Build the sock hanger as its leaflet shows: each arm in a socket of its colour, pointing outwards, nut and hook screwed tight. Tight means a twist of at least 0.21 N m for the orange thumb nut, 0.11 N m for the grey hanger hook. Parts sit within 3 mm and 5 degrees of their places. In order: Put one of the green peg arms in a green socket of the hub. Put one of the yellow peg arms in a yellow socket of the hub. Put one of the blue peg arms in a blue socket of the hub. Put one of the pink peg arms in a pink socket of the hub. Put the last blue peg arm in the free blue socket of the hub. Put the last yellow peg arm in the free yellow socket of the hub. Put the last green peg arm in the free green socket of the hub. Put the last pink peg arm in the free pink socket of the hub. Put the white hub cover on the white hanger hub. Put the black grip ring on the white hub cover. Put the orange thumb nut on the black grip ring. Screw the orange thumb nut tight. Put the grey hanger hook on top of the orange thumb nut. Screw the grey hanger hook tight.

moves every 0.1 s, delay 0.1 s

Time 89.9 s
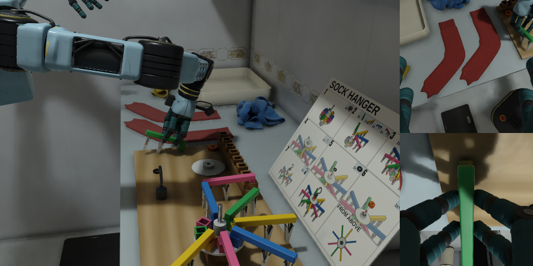C524 R478618503463593494517500402007t518489630i519512631m481512631r481489630e478547435 L418533565568573497485509402112t519566631i519434631m481434631r481566631e332542599

R501451474505500488500i500459469
R502444460507501481500t500527484
R502444447508501476500
R503449436508501472500
R504456428508501471500
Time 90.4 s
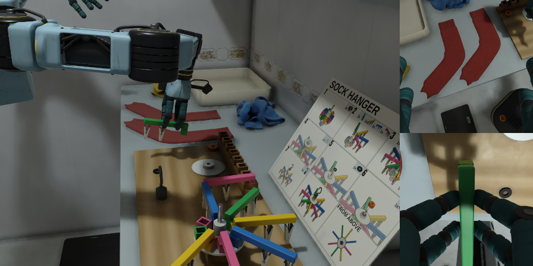C524 R480599490486599502517505402007t518489630i519512631m481512631r481489630e475536410 L418533565568573496485509402112t519566631i519434631m481434631r481566631e331542599

R506465423505501473500
R507472420502501477500
R509478419498501484500
R511483418495501491500
R511488417493501496500e436507455
